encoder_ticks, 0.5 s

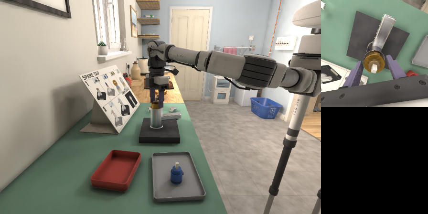R joints -40 100 84 77 82 97 104, 838 6 145, 1 0 -100, -61 79 -1, 58. Torso joints 671. Camera 766 718 383, 7 -94 -34, -100 -8 1
1596,3181,3005,2923,2982,3156,3231,58,671

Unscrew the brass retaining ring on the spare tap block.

1597,3171,2992,2924,2994,3165,3648,58,671
